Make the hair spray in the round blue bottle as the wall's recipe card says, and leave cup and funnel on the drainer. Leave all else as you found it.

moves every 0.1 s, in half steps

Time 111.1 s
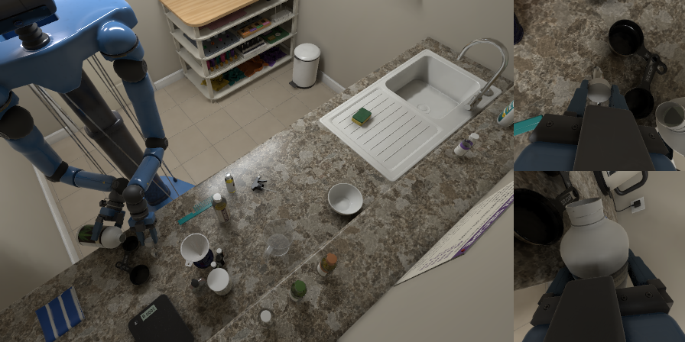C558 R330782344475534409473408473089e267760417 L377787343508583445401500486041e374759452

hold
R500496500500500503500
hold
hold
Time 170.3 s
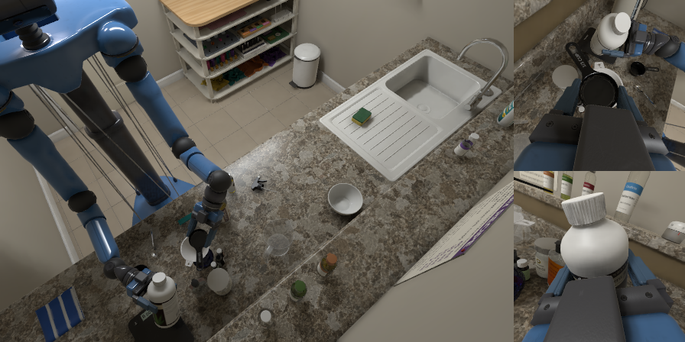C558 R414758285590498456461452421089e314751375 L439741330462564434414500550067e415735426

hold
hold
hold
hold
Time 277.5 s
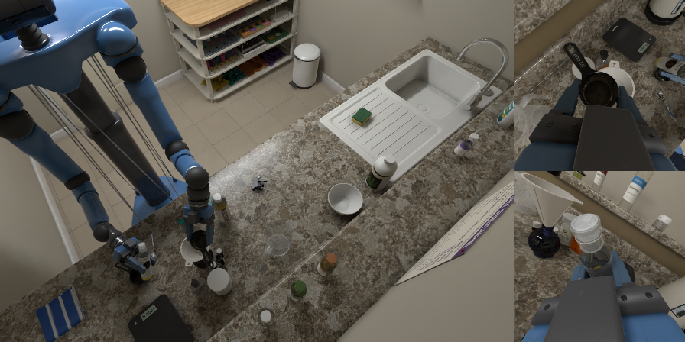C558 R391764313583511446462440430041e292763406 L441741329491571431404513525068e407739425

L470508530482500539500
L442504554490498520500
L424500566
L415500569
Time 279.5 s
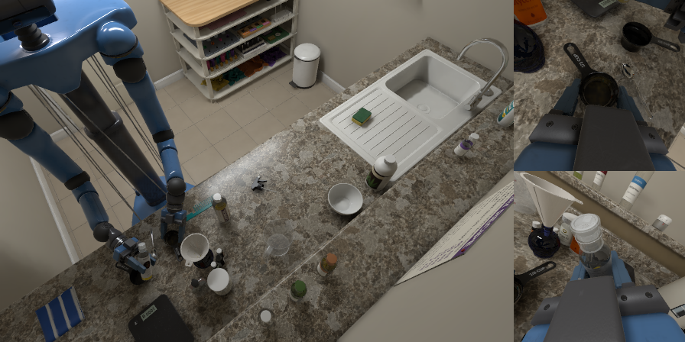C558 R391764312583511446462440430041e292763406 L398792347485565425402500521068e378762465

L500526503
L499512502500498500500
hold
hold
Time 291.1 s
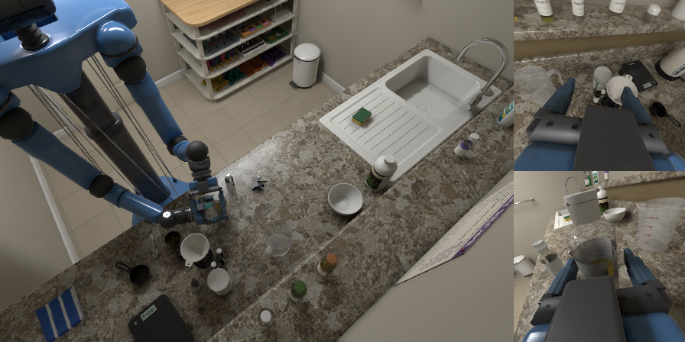C558 R457771376594515530530500405088e329750392 L452727346519550416402500478088e402751442

hold
hold
R500500500500500500494
hold
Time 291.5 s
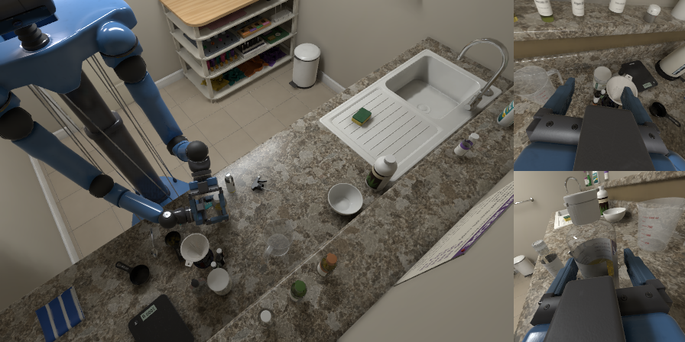C558 R457771376594515530530500405088e330750392 L452727346519550416402500478088e402751442

hold
hold
hold
R499498502500500500494
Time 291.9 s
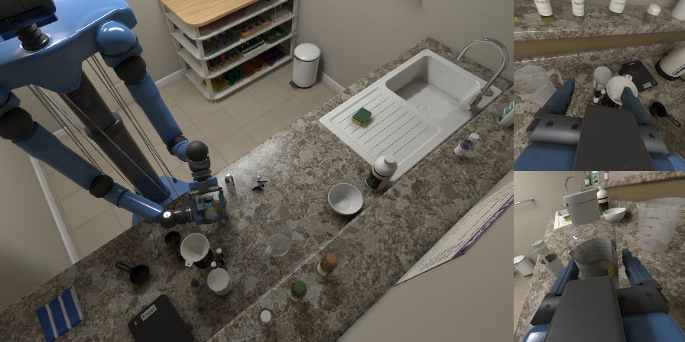C558 R457771376594515530530500405076e330750392 L452727346519550416402500478088e402751442

hold
R500500500500500500494
hold
R500500500500500500494
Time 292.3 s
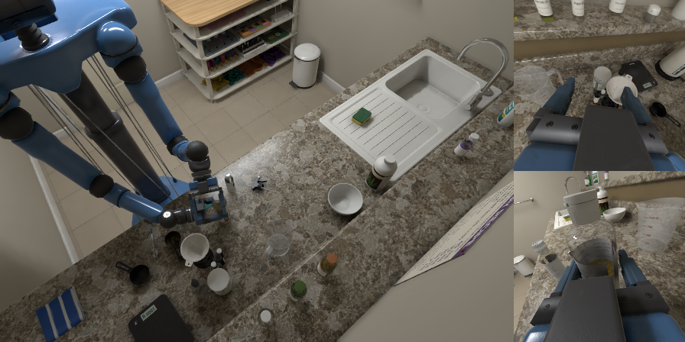C558 R457771376594515530530500405064e330750392 L452727346519550416402500478088e402751442

hold
R500500500500500500494
hold
hold
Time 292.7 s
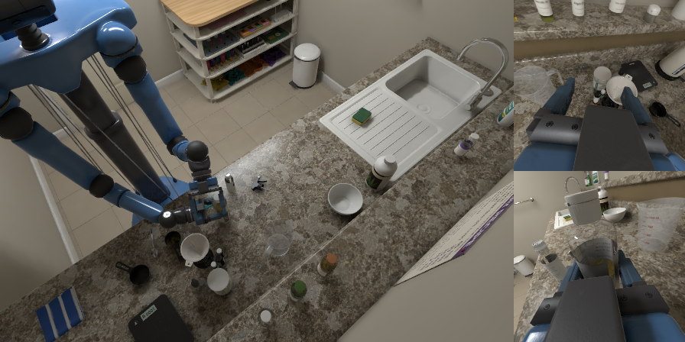C558 R457771377594515530530500405061e330750392 L452727346519550416402500478088e402751442

hold
R500498500500500500494
hold
hold
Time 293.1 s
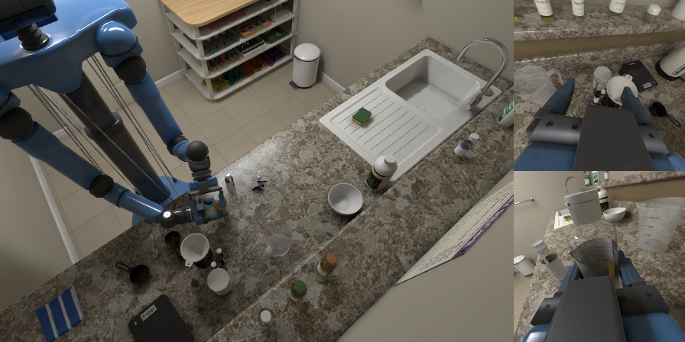C558 R457771376594515530530500405061e330750392 L452728346519550416402500478088e402751442

R500488500
R500476500 L496498499500500500460
R500458500 L480500493503502500460
R494444501498502499500 L459502485507506500460
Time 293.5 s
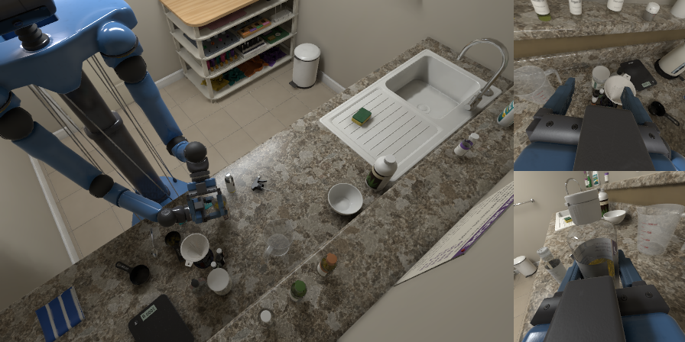C558 R457765376594516530530500405061e329751392 L449728345518552416402501480088e402751441

R475444504494506498500 L427502474512510501500
R451456506488512496500 L403502463516512502460
R425470504482518491500 L391502459519514501474
R408478497477522491500 L392504461519514501500
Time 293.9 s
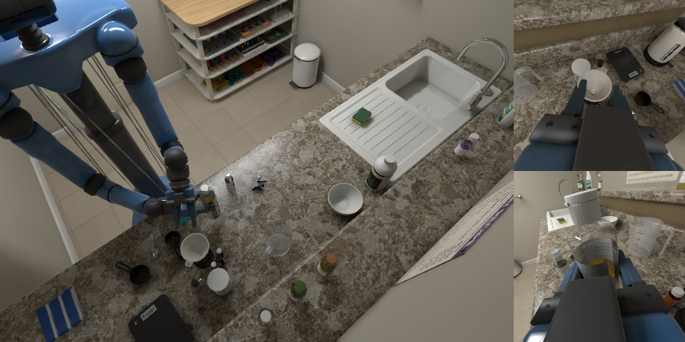C558 R445757377597515517519488403061e318757398 L428729337509562422401501489045e397749434

R409484472477522491500 L406504466517512500500
R419488448480520490500 L423502473514510501500
R428494429483518493500 L445502480509508502500
R432498417484518495500 L462502484506506502500
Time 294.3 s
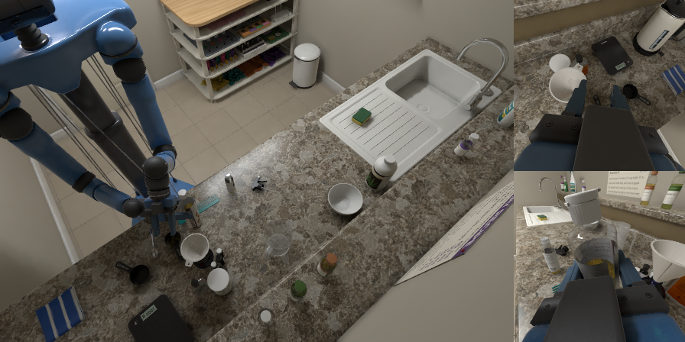C558 R426755365599511501504474404061e301761404 L413730331504569428400502496045e392746427

R432498410482516494500 L480502493
R430496409482516494500
R429496411482518494500
R431496412483518493500
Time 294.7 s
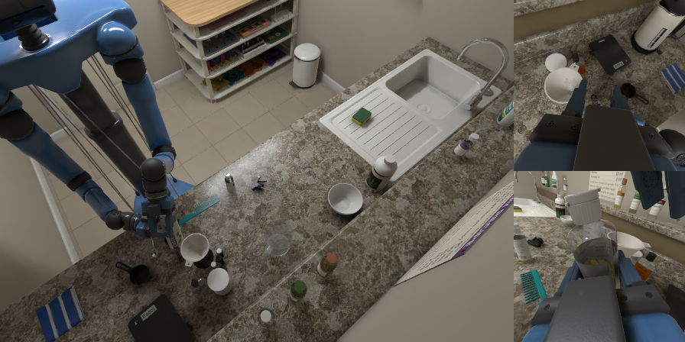C558 R411755345599507487490461408061e294762405 L411730331503569428400501497045e391746426

R432498410483518493500 L500498500
R439498408482518494500
R454498401481520496500
R470494396480520493500 L497500500
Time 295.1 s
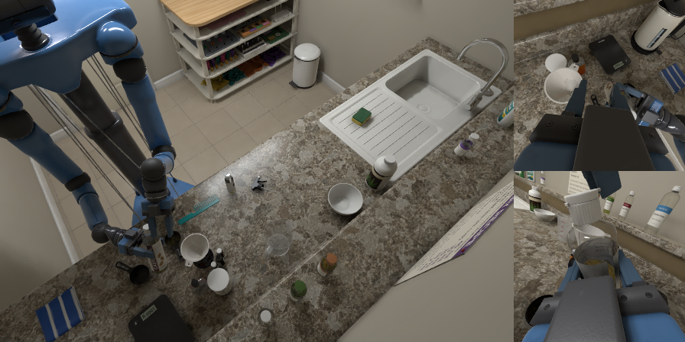C558 R399754324596500473476450417061e293762404 L411730330503569428400501497045e391745426

R486494391479520492500 L485500497503502500500
R497496393479520495500 L468500489507504500500
R500496416484518495500 L450502480510506500500
R502496444490512497500 L438504477512508501500
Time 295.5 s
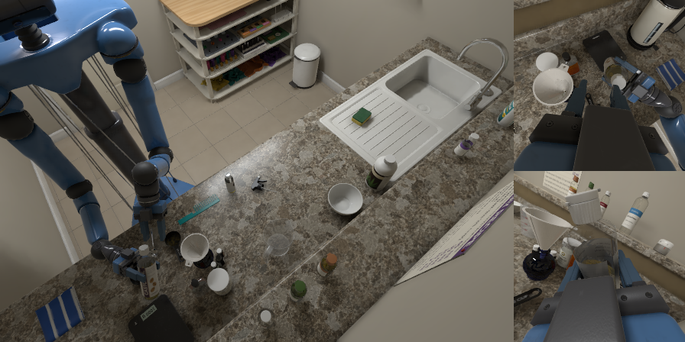C558 R398754304592491461464441428061e299761394 L403730327500573432400501500045e389744423

R500496473494506498500 L438500479509508502500
R500496493 L451500486507506500500
L474498495504504501500
L493498500
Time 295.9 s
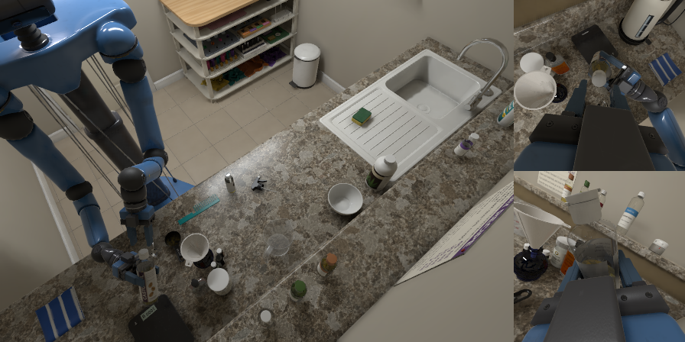C558 R398754302591490460462440430061e300760392 L395730324498577436400500504045e385741418

hold
hold
L500502497500496503500
L499504494501492508500
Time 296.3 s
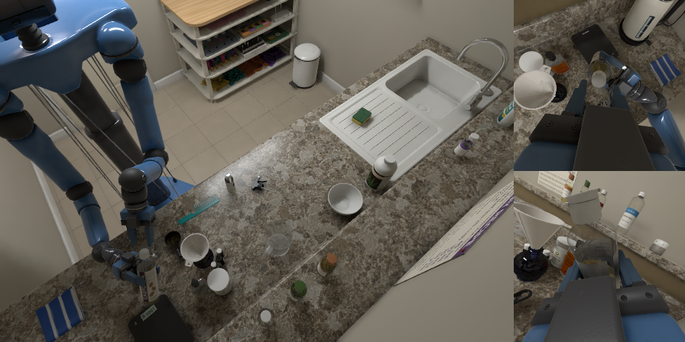C558 R399754302591490460462440429061e300760392 L395731324497577436400498502045e385741418

L497508490502488514500
L499512487500484517500
L499516484499486514500
L499516487501490508500
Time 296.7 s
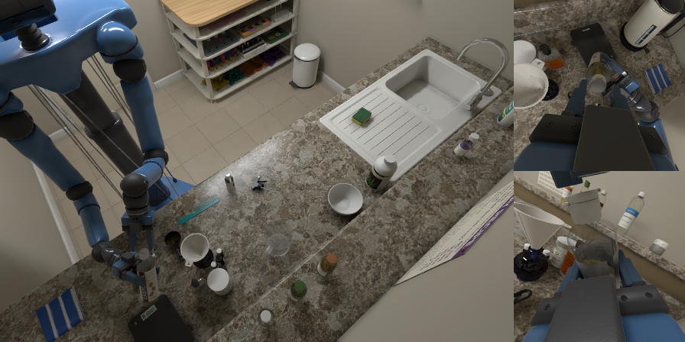C558 R399754302591490460462440429061e300760392 L395734320495577436401487492045e385741418

L500512490
L498506493
L497502498
hold
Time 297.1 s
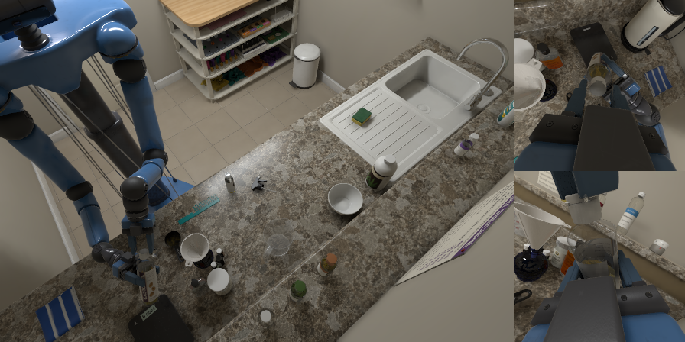C558 R399754302591490460462440429061e300760392 L394736319496577436401487491045e385740418

hold
hold
hold
L500498500500500500494
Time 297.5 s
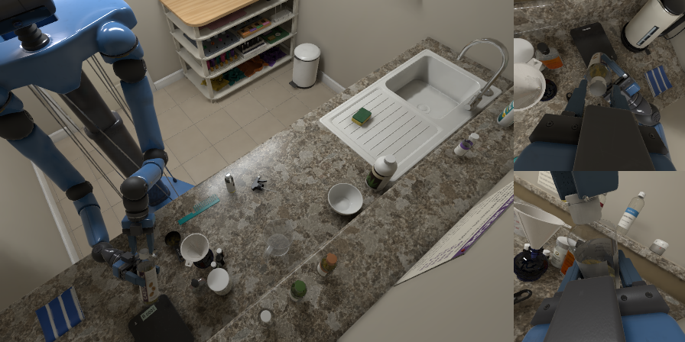C558 R399754302591490460462440429061e300760392 L395736319496577436401487491045e385740418

hold
hold
L500500503
hold
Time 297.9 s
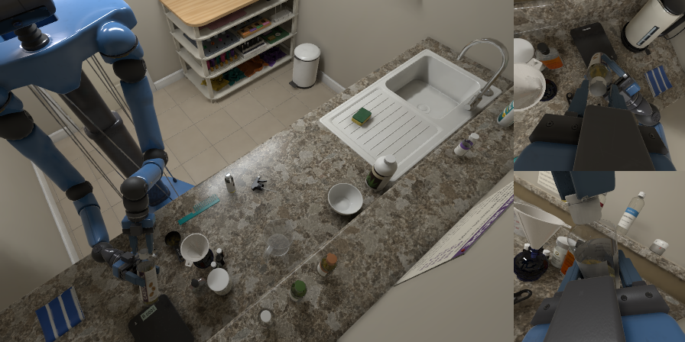C558 R399754302591490460462440429061e300760392 L395736319496577436401487491039e385740418

L499498502500500500494
L499498502
L499498502500500500494
hold
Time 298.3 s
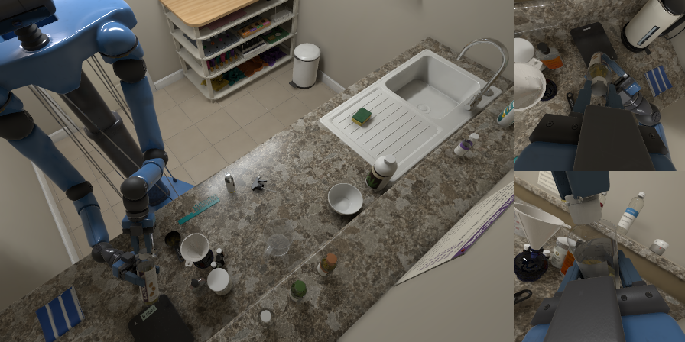C558 R399754302591490460462440429061e300760392 L395736319496577436401487491030e385740418

L499498502500500500494
hold
L499498502500500500494
hold
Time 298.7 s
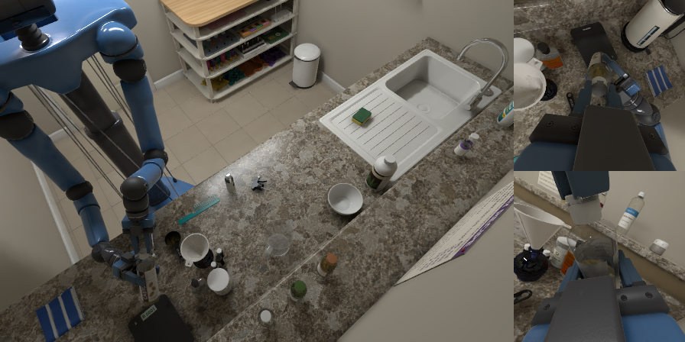C558 R399754302591490460462440429061e300760392 L395736319496577437401487491029e385740418

hold
L498498503
L498496506
R500498500499502502500 L497494510
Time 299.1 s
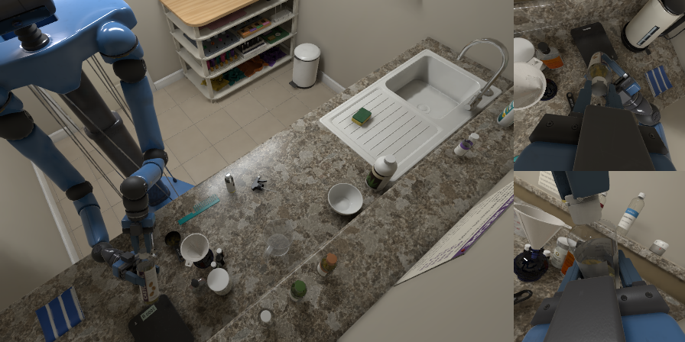C558 R399753302591490460462440430061e300760392 L395736320496577436401487491029e385741418

L498494513
L497494515
R498502496 L497494518
L498496516
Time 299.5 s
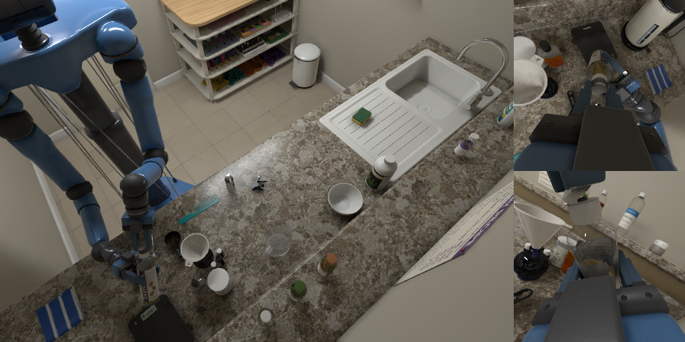C558 R398754303591491460463439430061e300760392 L394735322496577436401488491029e385742419

L500498510
hold
L499498504
hold
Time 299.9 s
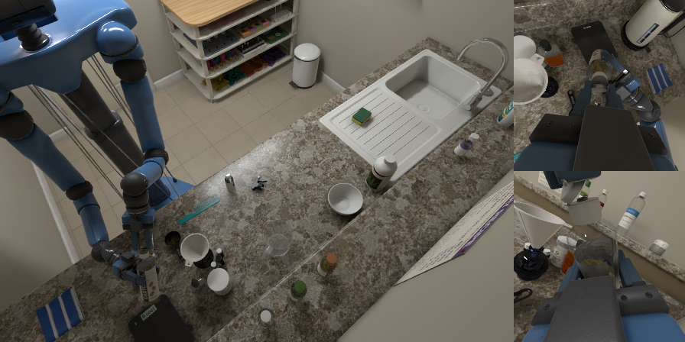C558 R399754302591491460463439430061e300760392 L394735322496577436401488491029e385742419

hold
hold
L498500506500500503509
L498502509
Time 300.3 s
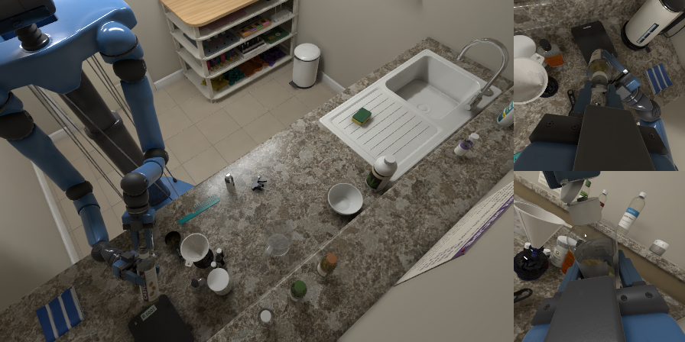C558 R398754302591491460463439430061e300760392 L394735323496577436401488491029e385742420

L498504513
L497506515
L497510515500500500500
L497514510
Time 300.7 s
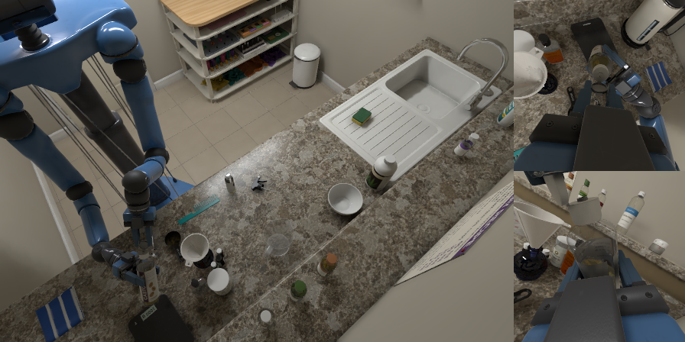C558 R398754302591490459462439430061e300760392 L394737326495577436401487491030e384744422

L496516505
L497516500
L497516498500500500497
L498516496
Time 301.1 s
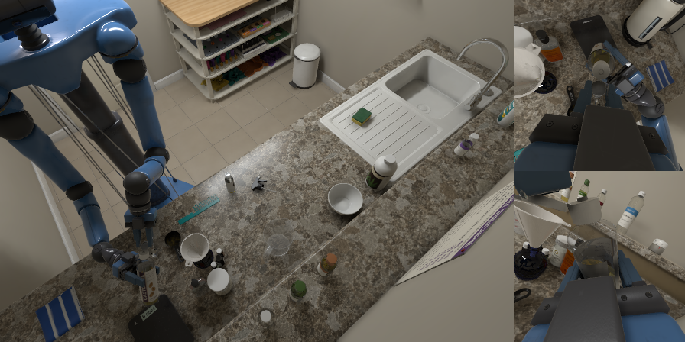C558 R398754302591490459462439430061e300760392 L393739326496577436401487491028e384745424

L498516493
L498512493500500500509
R499498502500500500500 L499498502500500500497
L499498502500500500496
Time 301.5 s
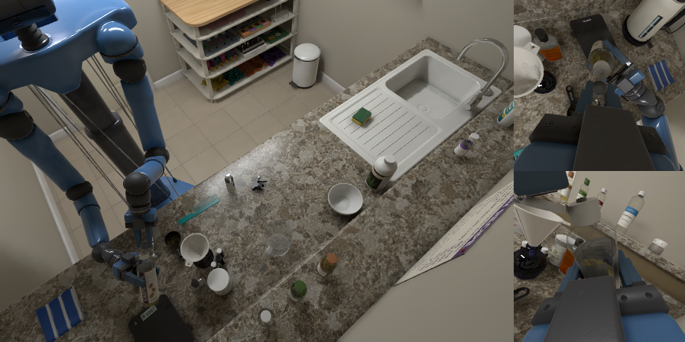C558 R398755301591491459462439430061e300760392 L393740326495577436401487491027e384745424

hold
hold
R500496503497500500500
R500496503 L500500500500500500497
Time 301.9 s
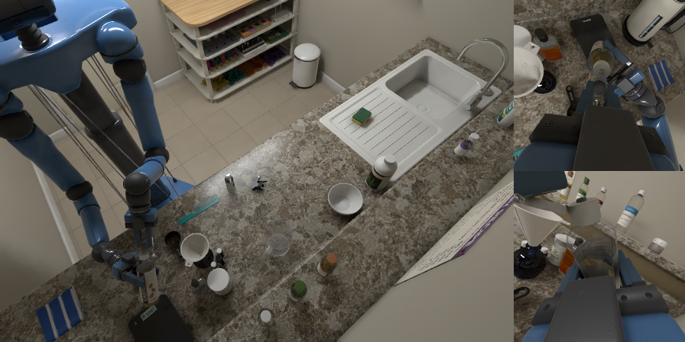C558 R398755301591491459462439431061e300760392 L393740326495577437401487491022e384745424

hold
L500500497498500499497
hold
L498500499499500502497
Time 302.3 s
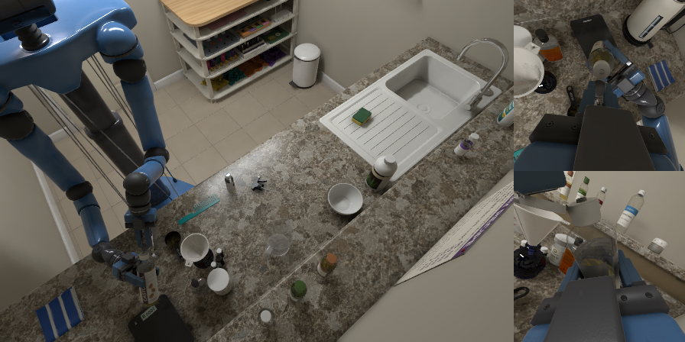C558 R398755301591491459462438431061e300760392 L393740326496577436401487491016e384745424

hold
L498502499500500500497
hold
L498502499498500499497
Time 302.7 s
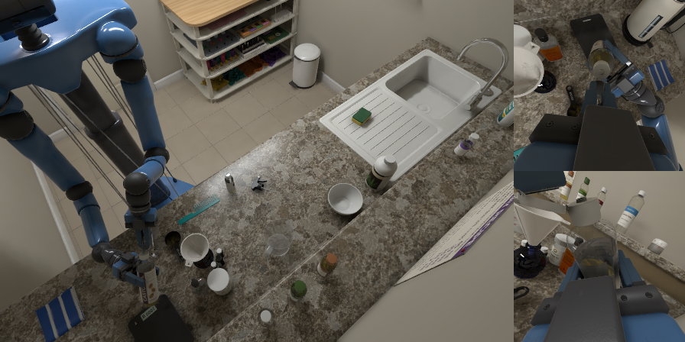C558 R398755301591491459462438431061e300760392 L393740326495577437401487491010e384745424

hold
L500502500500500500497
hold
L502498501500500500497
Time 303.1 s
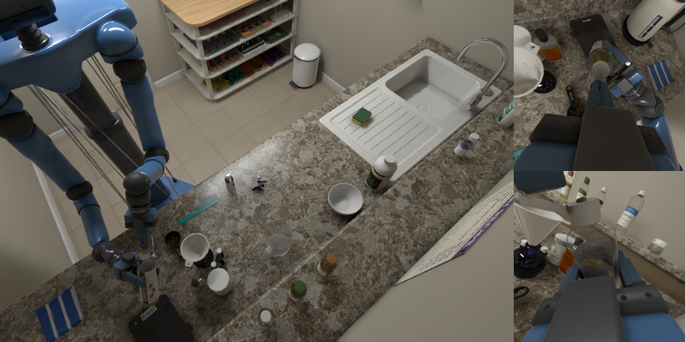C558 R398755301591491459462438431061e300760392 L393740326495577437401487491000e384745424

L502488511
L502478524
L503476540498504499500
R499496504500500503500 L505492554500508497500
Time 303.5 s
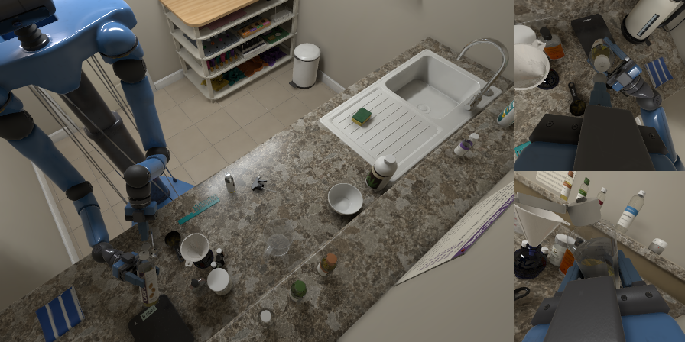C558 R398755301591491459462439431061e300760392 L394736332495577436401487493000e384746425

R498492509503498510500 L507532565504516495500
R498486513504496518500 L509566566506520492500
R496482519507498528500 L512572551503520492500
R492480524509498532500 L515564533502518494500
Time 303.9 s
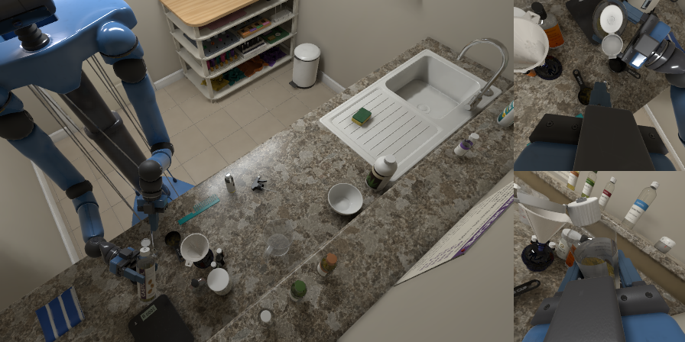C558 R398752305591508460474437427061e300760393 L396749344490579439401492507000e385753438

R485484534507506535500 L525566521504516495500
R477490548502516538500 L536576505505514494500
R472496559497524538500 L546580492502514494500
R469500566491530533500 L549576484502514494500
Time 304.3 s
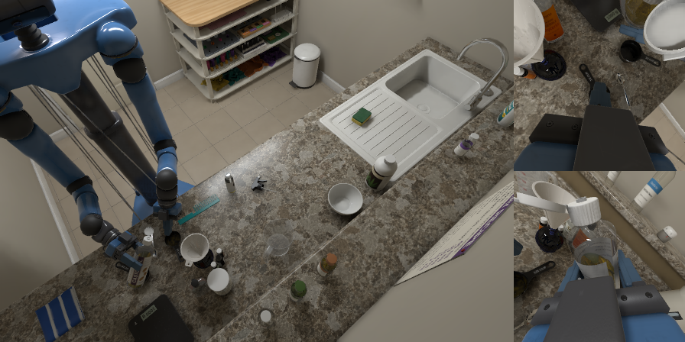C558 R392751316579533448482432429061e297762400 L405766344486581443402496518000e386756444

R469506569487534528500 L550576480504512495500
R470520560481534519500 L551576475504512495500
R473534550477532511500 L552574474502512494500
R481544536474526501500 L539556481501508496500
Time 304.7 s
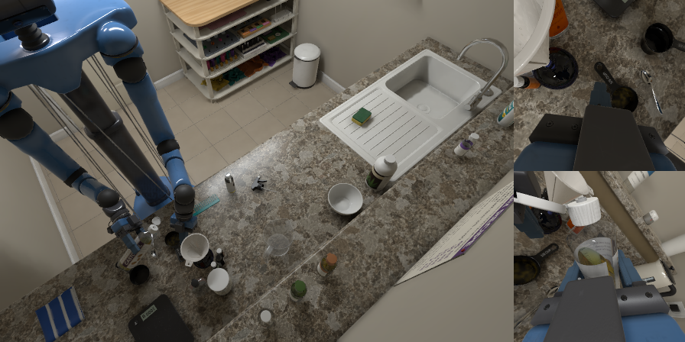C558 R386756328558533426475420445061e288763411 L415783339484583446404499528000e390754441

R489550522472518494500 L524532488500504497500
R491552516474514491500 L516520492500504497500
R492542514479510492500 L508510496
R494528511485508494500
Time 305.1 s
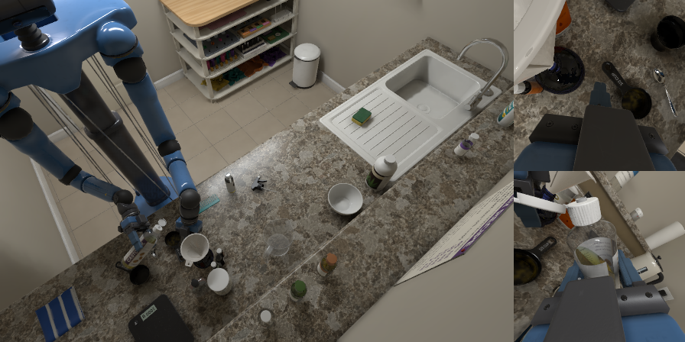C558 R384766331552515416465414463061e281762414 L418787338483583446405500530000e392753439

R498512506
hold
R499498502499500502500
hold
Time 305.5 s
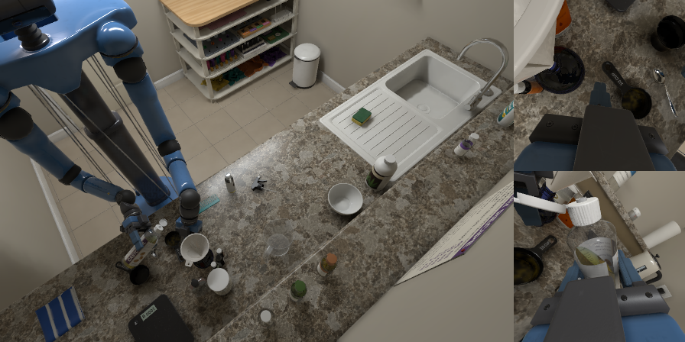C558 R384768331551514415464414464061e281762414 L418787338484583446404500530000e392753439

hold
R497504498494498508508
R496514495489498519500
R493526492483496530500
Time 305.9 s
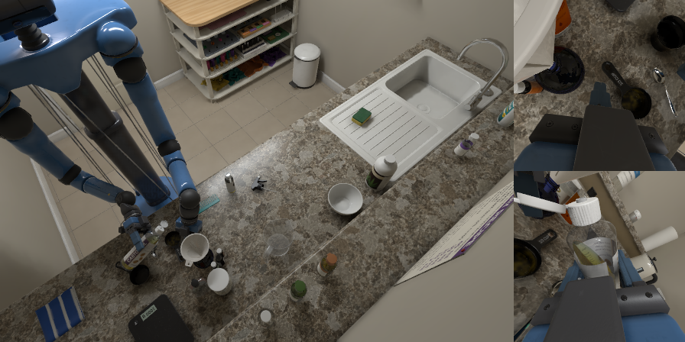C558 R383770331551514415473409469061e281762414 L418787338484583446404500530000e392753439

R491532488476494539500
R491528488472494544500
R496520492474494545500
R499508494474492545500
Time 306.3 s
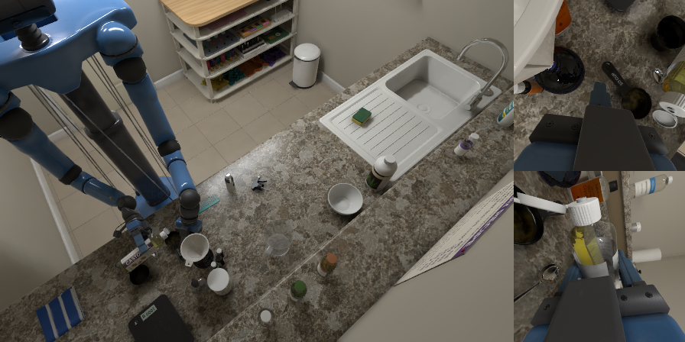C558 R382776328551514415507401488061e281762414 L418787338484583446404500530000e392753439

R502498497472492544500
R507484500472494544500
R512470501472494544500
R516464502474492545500
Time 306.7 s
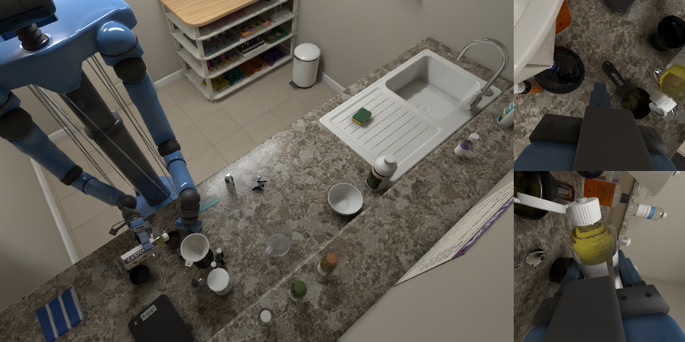C558 R384772328551514415540409509061e282763414 L418787338484583446404500530000e392753439

R518464506472492544500
R523468509472492544500
R524472511474492543500
R520478507479494535500
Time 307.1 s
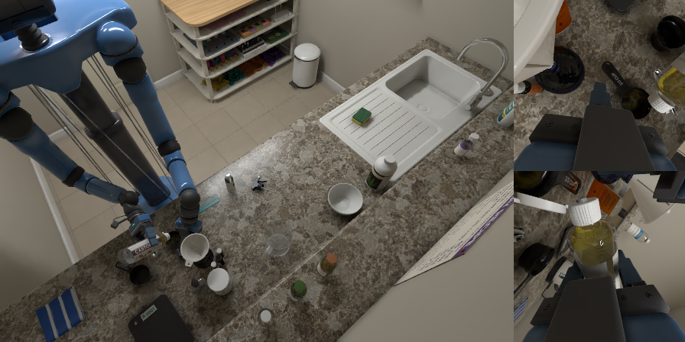C558 R389766330551514415566431529061e285763412 L418787338484583446404500530000e392753439

R512484507485496524500
R506492505492498511500
hold
hold
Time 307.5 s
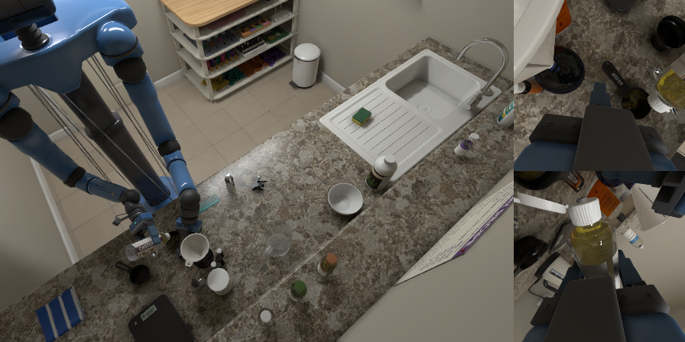C558 R390764330551513415571438533061e287763411 L418787338484583446404500530000e392753439

hold
hold
hold
hold
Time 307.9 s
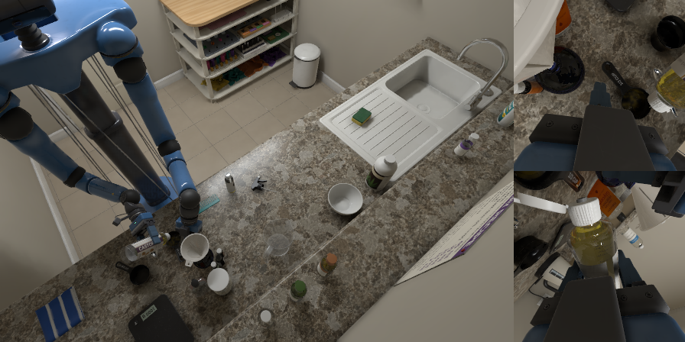C558 R390764330551513415571437533061e287763411 L418787338484583446404500530000e392753439

hold
hold
hold
hold
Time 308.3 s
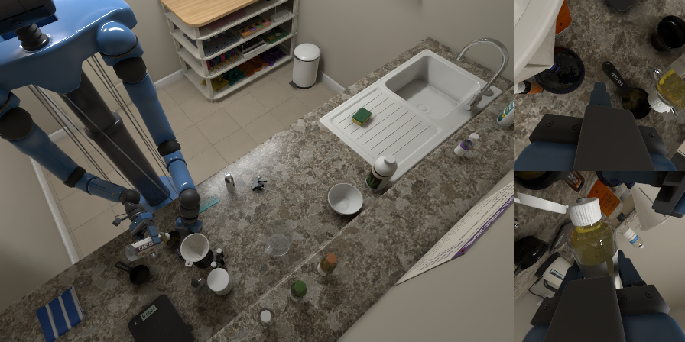C558 R390764330551513415571437533061e287763411 L418787338484583446404500530000e392753439

hold
hold
hold
hold
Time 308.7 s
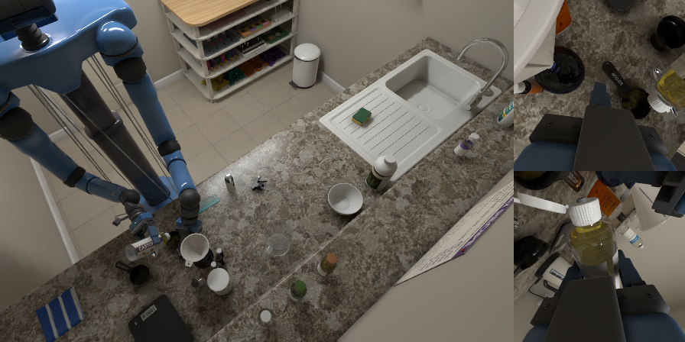C558 R390764330551513415571437533061e287763411 L418787338484583446404500530000e392753439

hold
hold
hold
hold
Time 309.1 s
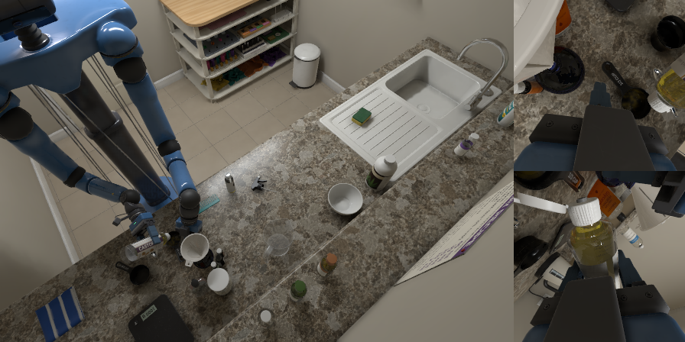C558 R390764330551513415571437533061e287763411 L418787338484583446404500530000e392753439

hold
R500498500500500500506
hold
hold
